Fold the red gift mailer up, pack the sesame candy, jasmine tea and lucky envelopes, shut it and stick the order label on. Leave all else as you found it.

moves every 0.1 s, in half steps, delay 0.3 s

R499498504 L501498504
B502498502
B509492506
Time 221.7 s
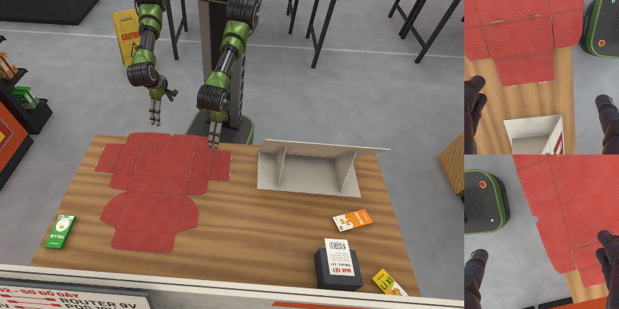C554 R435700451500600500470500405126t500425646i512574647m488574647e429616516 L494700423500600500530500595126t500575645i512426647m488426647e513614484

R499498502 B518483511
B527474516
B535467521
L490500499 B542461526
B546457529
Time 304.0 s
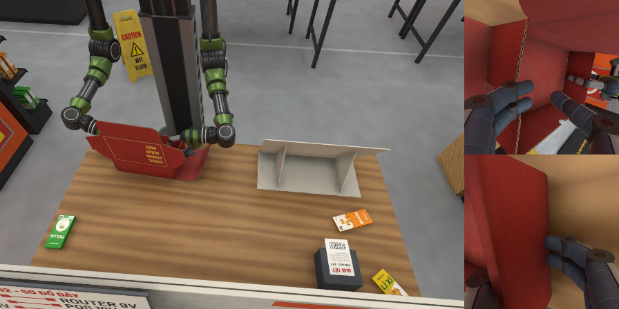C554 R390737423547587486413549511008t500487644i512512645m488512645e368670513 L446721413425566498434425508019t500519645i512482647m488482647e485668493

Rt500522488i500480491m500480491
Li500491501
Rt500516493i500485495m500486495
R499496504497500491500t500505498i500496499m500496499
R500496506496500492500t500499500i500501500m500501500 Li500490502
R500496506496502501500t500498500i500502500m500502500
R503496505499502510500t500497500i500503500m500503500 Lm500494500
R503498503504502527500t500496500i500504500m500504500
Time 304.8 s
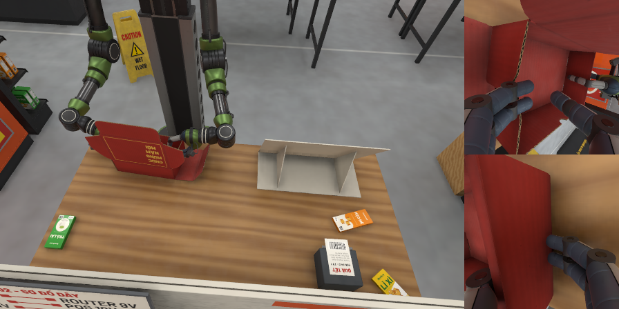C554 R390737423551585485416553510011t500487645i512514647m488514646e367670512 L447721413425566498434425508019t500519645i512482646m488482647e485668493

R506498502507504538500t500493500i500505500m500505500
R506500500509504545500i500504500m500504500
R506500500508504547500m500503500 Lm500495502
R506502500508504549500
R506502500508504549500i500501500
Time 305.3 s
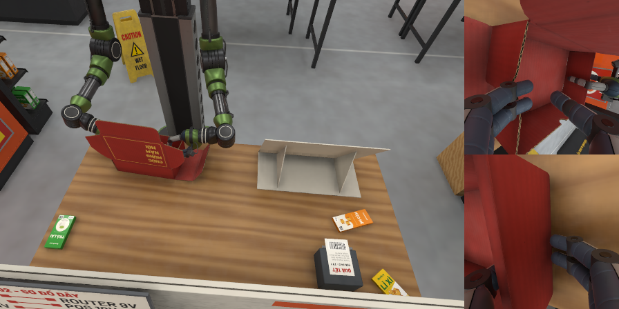C554 R390736424542590485411543511021t500481645i512519647m488519646e368670515 L446721413425566497434425508020t500519645i512482646m488482646e485668493

R507500498508504549500 Lm500494502
R507500498508504549500 Li500492503
R507498498508506549500
R506498500507504544500
Lm500494502
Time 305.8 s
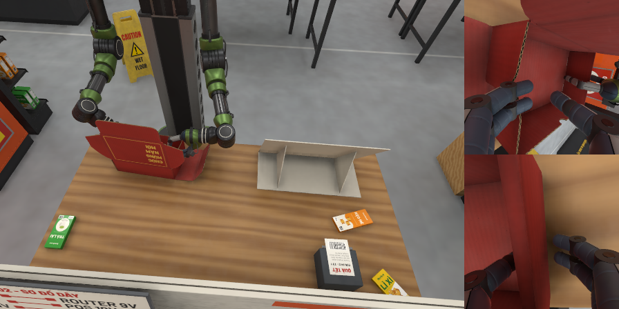C554 R391737424506599491402508516027t500477645i512522647m488522646e370671517 L446721413425566497434425508020t500519645i512482646m488482646e485668493

R502498501501502515500
hold
Li500492501
hold
Ri500499500m500499500
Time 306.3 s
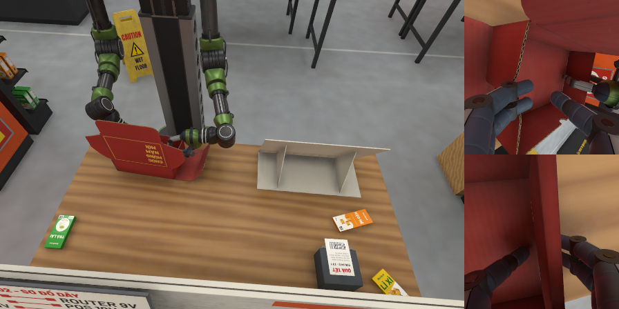C554 R391737423483598494403485518028t500477645i512522647m488522646e372670515 L447721413425566498434425508020t500519645i512482647m488482647e485668493

Rt500504501i500495500m500495500
R497500501
Rt500504500i500495500m500495500
Rt500506500i500495500m500495500 Lm500493502
R499500502501500498500t500506500i500495500m500495500 Li500493502
R499500502500498494500t500505500i500495500m500495500
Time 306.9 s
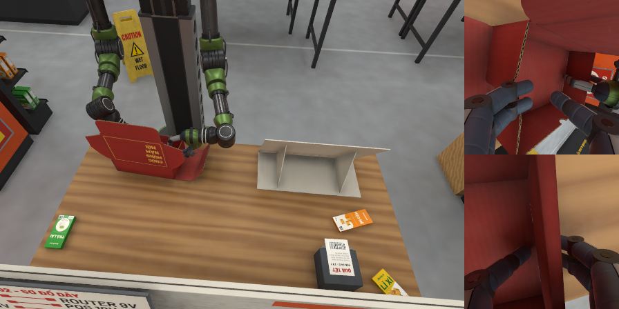C554 R391737423483598494403484518020t500480646i512518647m488518647e372670515 L447721413425566498434425508020t500519645i512482647m488483647e485668493

R497500501497498489500t500506500i500495500m500495500
R496500501497498482500t500501500i500495500m500495500
R495498503495498475500i500494500m500495500
R495498503495498471500t500507497i500495498m500496498 Li500493501
R497498501494498473500t500518492i500489495m500490495
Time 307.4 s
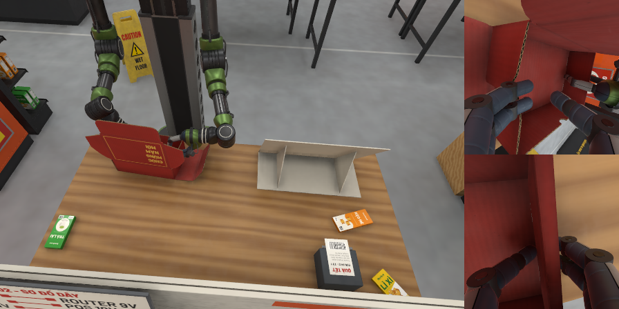C554 R391737423487599493402488517007t500487646i512511647m488511647e371670516 L447721413425566498434425508020t500519645i512482647m488482647e485668493

Rt500526486i500483491m500483491
Ri500482490m500482491
Rt500525486i500481490 Lm500492502
hold
hold
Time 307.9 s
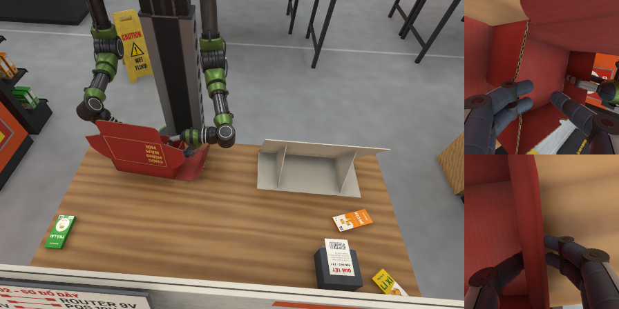C554 R390737424502600491401504516004t500489645i512509647m488509646e370671517 L446721413425566498434425508020t500519645i512482647m488483647e485668493

R499498502t500518491i500487494m500487494
Rt500505498i500496499m500496499
R499496504499500497500t500499500i500501500m500501500
R497494503500500494500t500498500i500502500m500502500 Li500494502
R497484503499500489500t500497500i500503500m500503500
R497472503499498485500t500496500i500505500m500504500
R496448505495498475500t500494500i500507500m500507500 Lm500491501
R496428507494498467500
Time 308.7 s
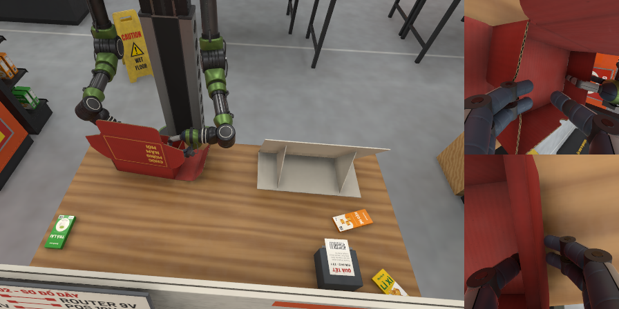C554 R390737424505599490402506516008t500486646i512511647m488511646e370671518 L447721413425566498434425508020t500519645i512482647m488482647e485668493

R496410507491498462500
R496404505492498458500t500499500
R508416501494506458500 Lm500492502
R520436496498514460500
R531466495500514466500 Li500494501
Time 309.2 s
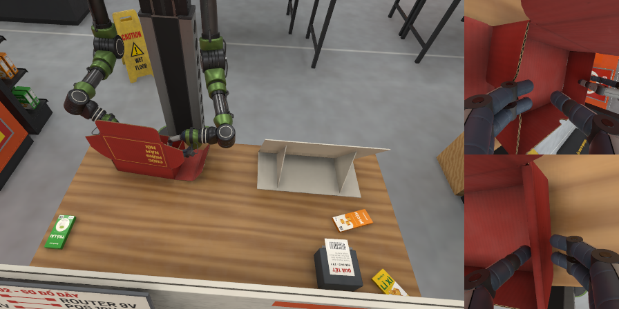C554 R390722425527595486405529514022t500480646i512518647m488518646e370671520 L446721413425566498434425508020t500519645i512482647m488482646e485668493

R533492494500508475500 Lm500492503
R526512498499504485500
R515522499
R506524500499500496500
R502526501
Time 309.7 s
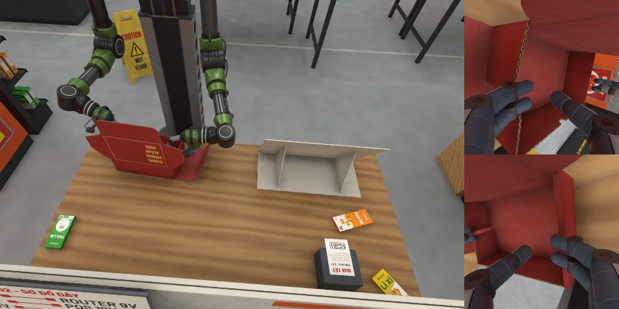C554 R395715424546587483415548520022t500480646i512519647m488519646e370671521 L446721413425566498434425508020t500519645i512482647m488482647e485668493

R500522500
R499524502
Ri500504501m500505502
R504520501500500500500i500506502m500508503 Li500495501
Ri500509503m500510504
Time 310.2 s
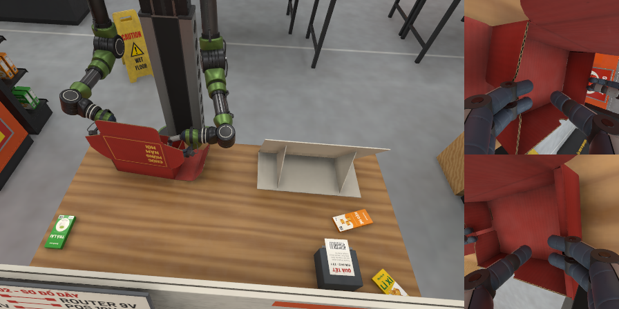C554 R396718423547586483416550520018t500480646i512515645m488514644e370671521 L446720413425566497434425508020t500519645i512481647m488482647e485667492

Ri500510504m500512505
Ri500511504m500513505
Ri500512504m500515505
Ri500513504m500516505 Li500496501
Ri500514504m500517505 Lm500492501
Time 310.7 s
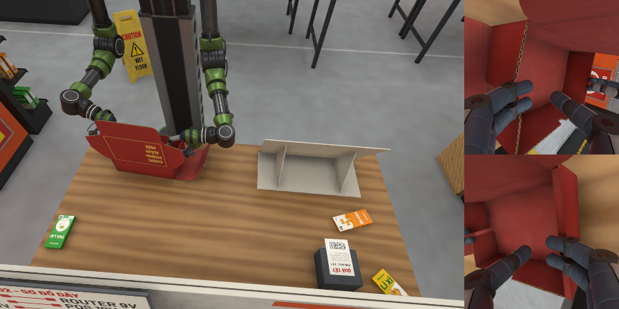C554 R396719424546587483415549520016t500480646i512514645m488513644e370671521 L446720413425566497434425508020t500519645i512481647m488482647e485667492

Ri500514504m500517505
Ri500515504m500518505
Ri500515504m500519505
Ri500516504m500519505
Ri500516504m500520505
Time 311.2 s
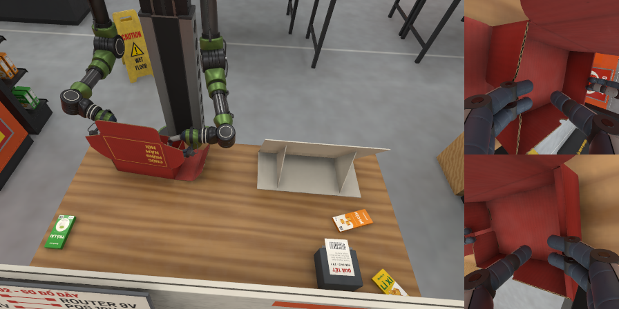C554 R396719423546587483415549520018t500480646i512516646m488515645e370671521 L447721413425566497434425508020t500519645i512482647m488482646e485667492

R499524502i500516504m500520505 Li500496501
R498528499i500517504m500521505
R498534499i500517503m500521504
R498536499i500518503m500522504 Li500497501m500492502
R500538500m500523504
R500536500i500520504m500525505
Ri500521505m500527506
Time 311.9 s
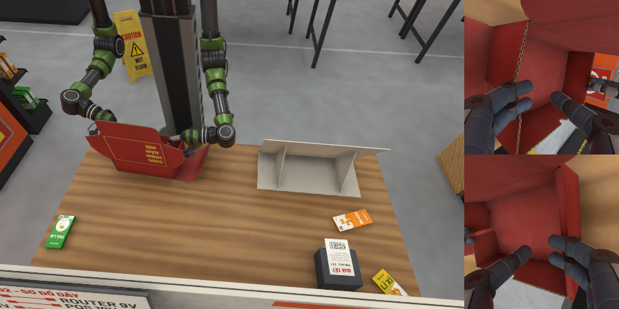C554 R396719423546587483415549520018t500480646i512515646m488514645e370671521 L447720413425566497434425508020t500519645i512481647m488482646e485667492

Ri500523505m500528506
Ri500524505m500529506 Li500499500
Ri500525505m500530506
Rm500531506 Lm500491503
Ri500526505m500533506 Li500500501
R500530500i500527505m500534505 Lt500509500i500490500m500481502
R503522499i500528505m500534505 Lt500510500i500487500m500477501
R503518499i500528505m500535505 L497500501i500486499m500476500
Ri500528505m500535505 L498488499i500487500m500476501
Ri500526504 L498468499i500488500m500478501
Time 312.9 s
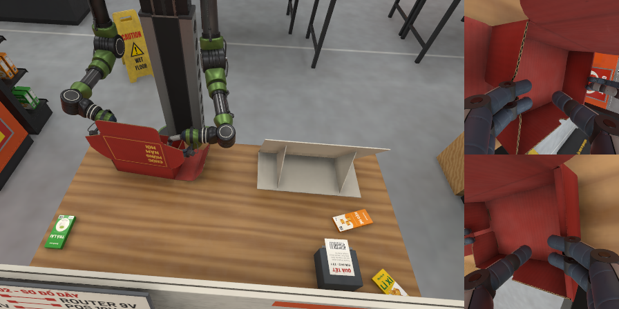C554 R396718423546587483415549520019t500480646i512516646m488516646e370671521 L447720413424566497435425508029t500525645i512478646m488480646e485667492

R496524501i500524503 L496444501m500481501
Ri500523502m500530502 L507440498502502494500i500500501m500487501
L530454493502504482500i500505500m500496500
Ri500519502m500526502 L552476487501506471500i500506500m500509500
Ri500516502m500524501 L568492484499506462500i500505500m500512500
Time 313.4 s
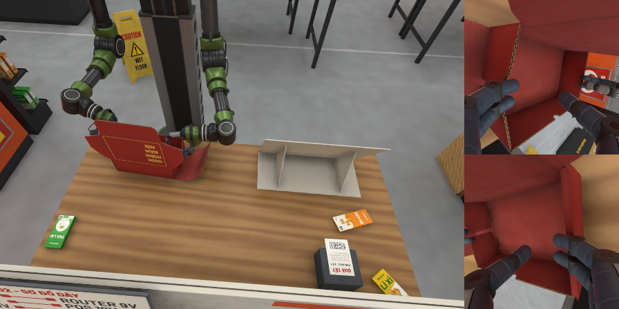C554 R397717423546587483415549520026t500480646i512523648m488522649e370671521 L447714413425566498434425508050t500529645i512465646m488458647e485668494

Ri500514501m500522501 L574498486501508458500m500512500
Ri500513501m500520501 L574500486501508458500m500508499
Ri500511502m500518502 L574498486501508456500
Ri500510502m500517502 L571498487501508456500m500503500
Ri500509502m500516502 L571498487501508456500
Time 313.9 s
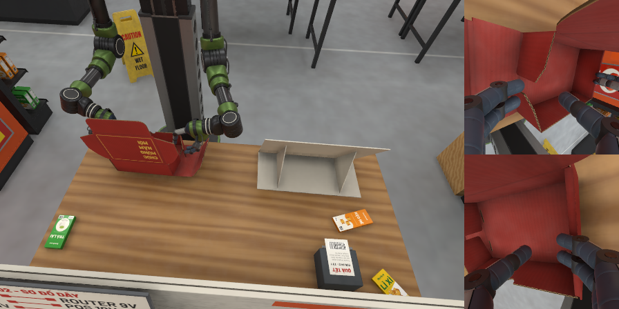C554 R396717423545588483415548520029t500480646i512526648m488525648e370671521 L460710411443582501419443511041t500529645i512472646m488469647e486667492

Ri500508502m500515502 L571498489501508458500
Ri500508502 L560496490501506465500
Ri500508502m500515503 L538498493501504477500
Ri500508502
Rm500517503
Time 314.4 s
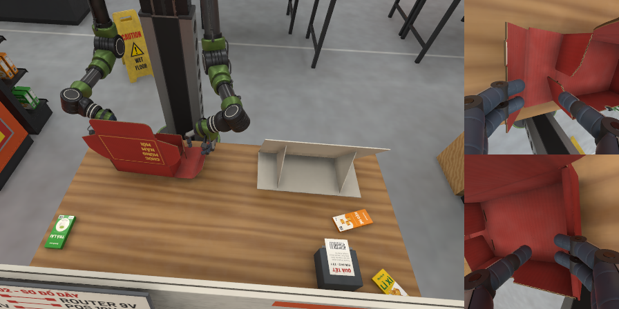C554 R396718423545587483415548520025t500480646i512522647m488522647e370671521 L474710409466594504407465515040t500529645i512472647m488472647e488666488

hold
Ri500510502 L498500499
hold
hold
L496502499
hold
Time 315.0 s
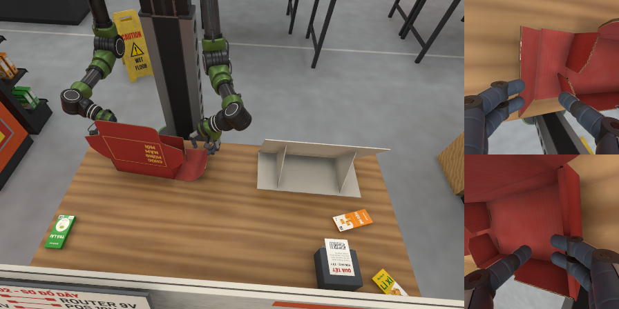C554 R396718423546587483415549520022t500480646i512519646m488518646e370671521 L478710409473596505405472516040t500529645i512472647m488472647e488666487

Ri500511503m500520504
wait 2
Rm500521504 L470510516
L439520533
Ri500512503 L410536547
L398546549
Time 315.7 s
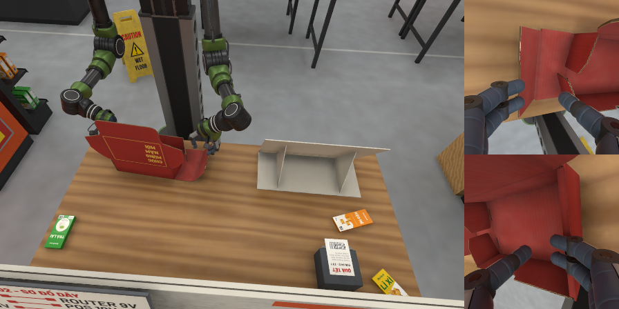C554 R396718423546587483415549520021t500480646i512518646m488518646e370671521 L477710409473596504405472516040t500529645i512472647m488472647e488666487

L407562542
Rm500522504 L425572533
L448570519
L465556510
L468536507
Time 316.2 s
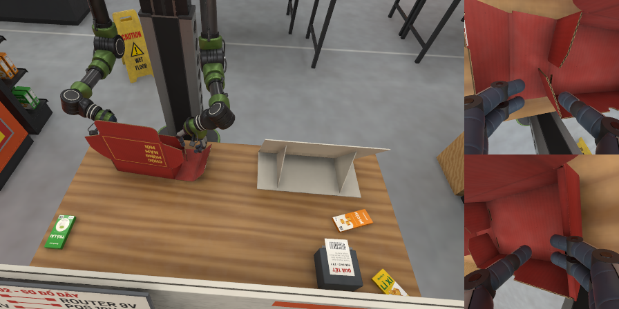C554 R396718423546587483415549520021t500480646i512518646m488518646e370671521 L461718417473596505405473516040t500529645i512472647m488472647e482669497

L465520506
Rm500523505 L456508507
L456500507
Ri500512503m500523504 L480486504
Ri500512503 L509470497
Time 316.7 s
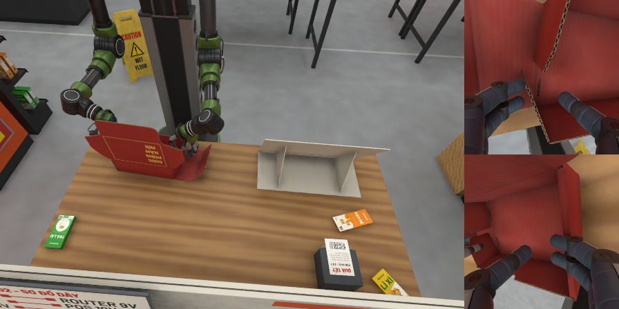C554 R396718423546587483415549520021t500480646i512519646m488518646e370671521 L453727419473596505405472516040t500529645i512472647m488472647e481669499

L535456490
Rm500523504 L549450484
L552448481
L557448478501500498500
L575454469499500496500
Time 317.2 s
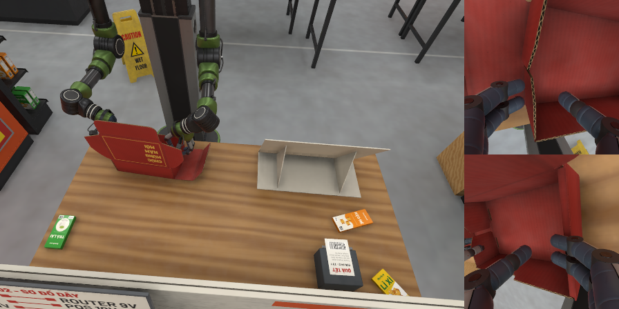C554 R396718423546587483415549520022t500480646i512519647m488518647e370671521 L452723419473596504405472516040t500529645i512472647m488472647e481669499

L596462457501500492500
Rm500524503 L605482454500500494500
Ri500512502 L601502461501500498500
L571510474
hold
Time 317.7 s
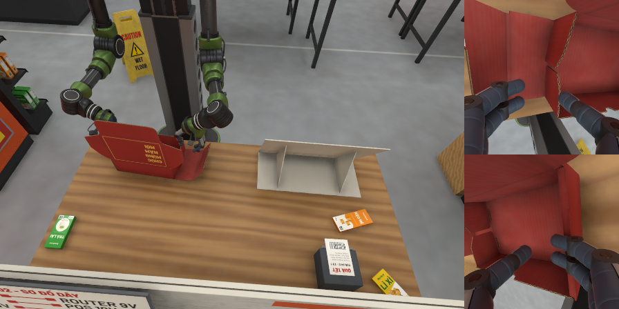C554 R396718423546587483415549520022t500480646i512519647m488518647e370671521 L467713414474597504405474516040t500529645i512472647m488472647e485667492

hold
hold
L498500499
hold
hold
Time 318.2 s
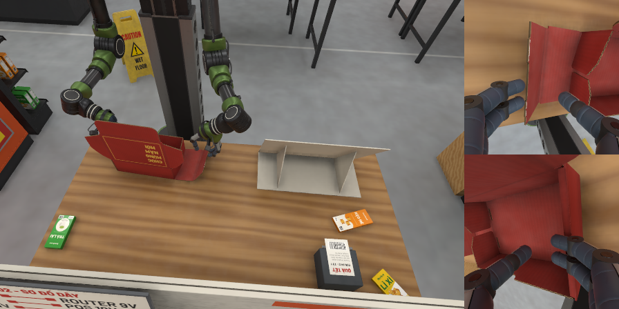C554 R396718423546587483415549520022t500480646i512519647m488519647e370671521 L479714410474597504405474516040t500529645i512472647m488472647e488666488

L503506499501500503500
L508516496502500507500
L506530495503500511500
Ri500511503 L499542496502500513500
L484556499501500515500
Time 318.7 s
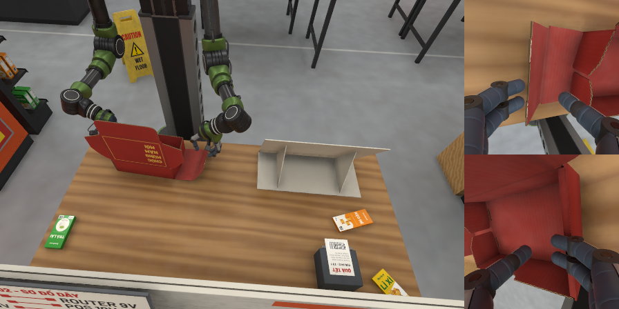C554 R396718423546587483415549520022t500480646i512519647m488519647e370671521 L479715410474596504405474516040t500529645i512472647m488472647e488666487

L465566506502500513500
L458572508502500513500
L462572507503500511500
L467556506501500511500
L467534506
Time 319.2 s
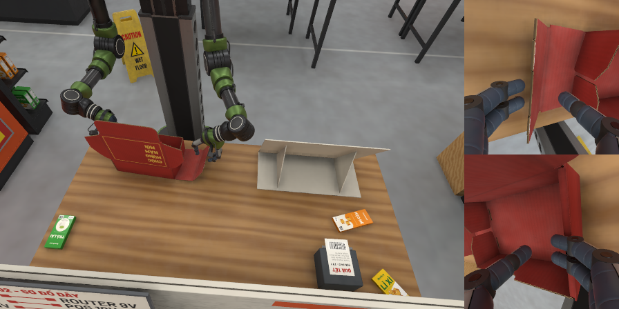C554 R396718423546587483415549520022t500480646i512519647m488519647e370671521 L477724409465593506408464516040t500529645i512472647m488472647e489665485

Ri500511502m500524503 L465508506
L465490506
L467476504
L472468504
L471464505501500498500
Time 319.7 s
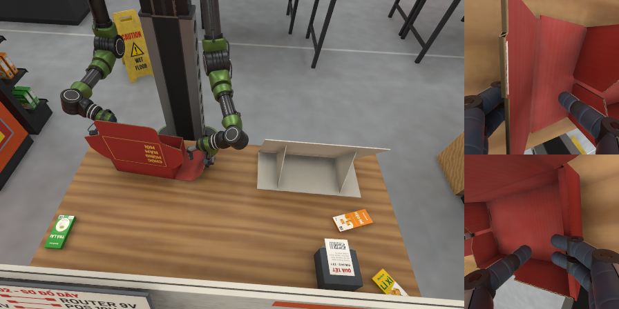C554 R396718423546587483415549520022t500480646i512519647m488519647e370671521 L470733411460591506410459515040t500529645i512472647m488472647e488665485

Ri500510503 L471462505500500494500
L465458506500500487500m500501499
Rm500524504 L458456508497500482500i500502500
L460462506497500484500m500502499
hold
